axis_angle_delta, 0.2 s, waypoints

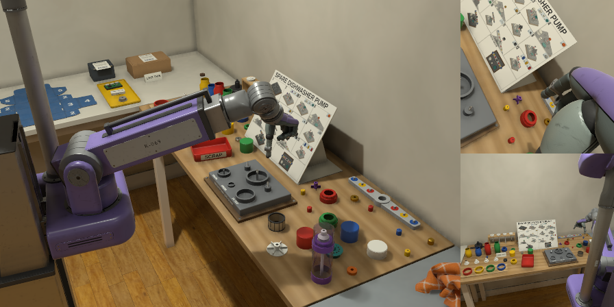R 602 -36 1108, 1 1 -100, 79 61 1, 65, tips 15 -10 122, 16 103 119, 7 37 87, -9 32 79, -18 32 71. Base. Camera 93 -1275 1856, 24 83 -50, 95 -30 -5

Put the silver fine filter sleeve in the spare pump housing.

position: -0.2 -1.0 -0.2; rotation: -0.37 0.21 0.90 0.8; gripper: 6.5; thumb: 0.0 0.0 0.0; index: 0.0 0.0 0.0; middle: 0.0 0.0 0.0; ring: 0.0 0.0 -0.1; little: 0.0 0.0 0.0
base: 0.0 0.0 0.0
